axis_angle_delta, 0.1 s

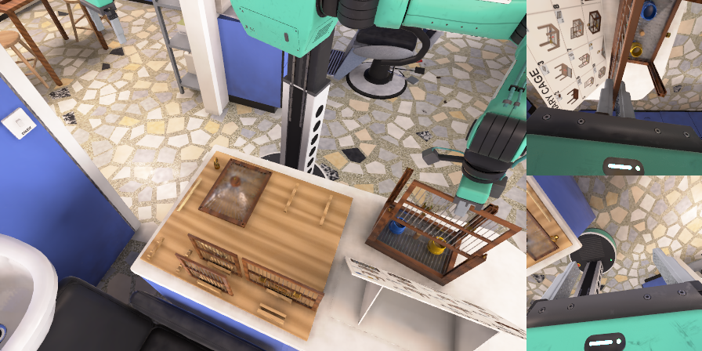R 475 -348 469, 0 0 -100, 0 -100 0, 110. L 316 701 350, -2 20 -98, -99 -10 0, 5. Base. Camera 840 585 930, -44 -39 -81, -65 76 -2

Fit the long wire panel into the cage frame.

right position: 0.0 0.0 0.0
left position: 0.1 0.0 -2.9; rotation: -0.22 0.71 -0.67 0.3; gripper: 0.0
base: 0.0 0.0 0.0
